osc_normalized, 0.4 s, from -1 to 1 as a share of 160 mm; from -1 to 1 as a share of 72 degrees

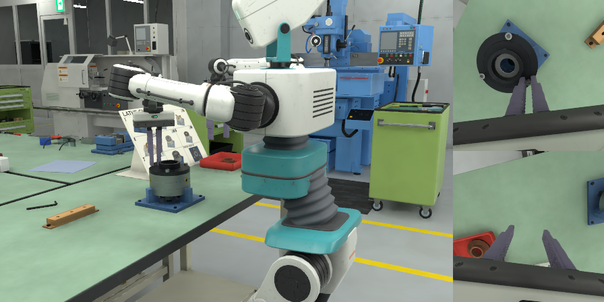R 424 -260 978, 0 0 -100, 35 94 0, 64. L 480 51 931, -1 0 -100, 68 73 0, 12. Base. Camera -457 1191 1256, 49 -85 -20, -86 -50 0

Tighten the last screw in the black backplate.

[0.000, 0.000, 0.000, 0.000, 0.000, 0.000, -0.01, 0.000, 0.000, 0.000, 0.004, -0.003, -0.113, 0.57, 0.000, 0.000, 0.000]
